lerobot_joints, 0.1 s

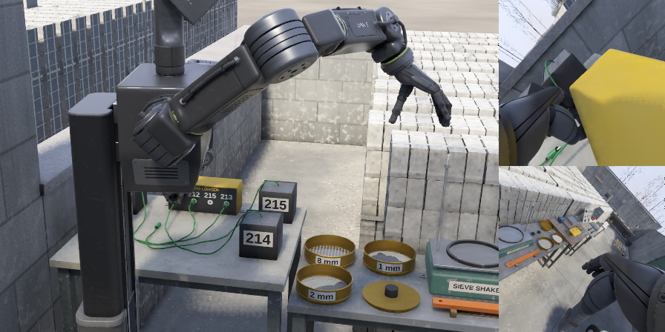R joints 135 30 -116 95 95 -67 63, 560 -97 537, 0 0 -100, 100 0 0, 81, tips 13 -10 103, 18 89 104, 3 90 105, -11 90 102, -24 88 86. L joints -22 90 -72 74 -76 33 -28, -44 654 48, 0 0 -100, 99 -17 0, 10, tips 9 -26 104, 15 -48 106, 5 -49 106, -8 -36 47, -19 -35 42. Torso joints 886. Base. Camera 264 -1375 867, -3 95 -32, 100 3 1
{"right_j1.pos": 134.6, "right_j2.pos": 29.6, "right_j3.pos": -116.0, "right_j4.pos": 95.4, "right_j5.pos": 95.0, "right_j6.pos": -67.4, "right_j7.pos": 63.3, "right_grip.pos": 100, "right_thumb_x.pos": 12.5, "right_thumb_y.pos": -10.3, "right_thumb_z.pos": 103.3, "right_index_x.pos": 17.8, "right_index_y.pos": 89.0, "right_index_z.pos": 104.3, "right_middle_x.pos": 3.3, "right_middle_y.pos": 89.6, "right_middle_z.pos": 105.3, "right_ring_x.pos": -10.6, "right_ring_y.pos": 89.9, "right_ring_z.pos": 102.2, "right_little_x.pos": -23.7, "right_little_y.pos": 87.8, "right_little_z.pos": 85.8, "left_j1.pos": -22.2, "left_j2.pos": 90.0, "left_j3.pos": -71.9, "left_j4.pos": 74.1, "left_j5.pos": -75.8, "left_j6.pos": 33.4, "left_j7.pos": -28.3, "left_grip.pos": 13, "left_thumb_x.pos": 9.1, "left_thumb_y.pos": -25.6, "left_thumb_z.pos": 104.5, "left_index_x.pos": 15.3, "left_index_y.pos": -48.3, "left_index_z.pos": 105.6, "left_middle_x.pos": 4.8, "left_middle_y.pos": -48.5, "left_middle_z.pos": 105.7, "left_ring_x.pos": -8.3, "left_ring_y.pos": -36.2, "left_ring_z.pos": 47.0, "left_little_x.pos": -18.6, "left_little_y.pos": -34.9, "left_little_z.pos": 42.5, "t1.pos": 885.5, "forward.pos": 0.0, "left.pos": 0.0, "turn_left.pos": 0.0}

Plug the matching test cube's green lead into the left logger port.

{"right_j1.pos": 134.6, "right_j2.pos": 29.7, "right_j3.pos": -116.0, "right_j4.pos": 95.4, "right_j5.pos": 95.0, "right_j6.pos": -67.4, "right_j7.pos": 63.2, "right_grip.pos": 100, "right_thumb_x.pos": 12.5, "right_thumb_y.pos": -10.3, "right_thumb_z.pos": 103.3, "right_index_x.pos": 17.8, "right_index_y.pos": 89.0, "right_index_z.pos": 104.3, "right_middle_x.pos": 3.3, "right_middle_y.pos": 89.6, "right_middle_z.pos": 105.3, "right_ring_x.pos": -10.6, "right_ring_y.pos": 89.9, "right_ring_z.pos": 102.2, "right_little_x.pos": -23.7, "right_little_y.pos": 87.8, "right_little_z.pos": 85.8, "left_j1.pos": -22.5, "left_j2.pos": 90.7, "left_j3.pos": -72.1, "left_j4.pos": 77.3, "left_j5.pos": -83.1, "left_j6.pos": 31.9, "left_j7.pos": -19.0, "left_grip.pos": 15, "left_thumb_x.pos": 9.6, "left_thumb_y.pos": -26.2, "left_thumb_z.pos": 104.3, "left_index_x.pos": 14.3, "left_index_y.pos": -50.3, "left_index_z.pos": 105.6, "left_middle_x.pos": 4.9, "left_middle_y.pos": -50.2, "left_middle_z.pos": 105.6, "left_ring_x.pos": -8.4, "left_ring_y.pos": -35.9, "left_ring_z.pos": 46.9, "left_little_x.pos": -18.3, "left_little_y.pos": -34.9, "left_little_z.pos": 42.4, "t1.pos": 885.5, "forward.pos": 0.1, "left.pos": 0.1, "turn_left.pos": 0.0}
